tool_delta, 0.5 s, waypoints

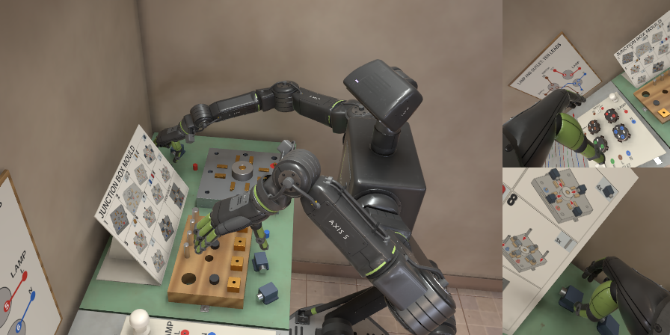R -269 1090 1373, -14 99 1, -99 -14 7, 48, tips 15 15 124, 23 78 126, 7 78 125, -10 40 66, -21 39 59. L -14 702 633, 0 100 0, 100 0 -10, 96, tips 15 12 123, 21 -106 124, 4 -106 125, -13 -107 122, -28 -104 102. Base. Camera 1173, 2 63 77, 100 -3 0

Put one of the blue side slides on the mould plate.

R497495550499500500499t500500500m500500500r500500500l500500500 L500501500 B500500500
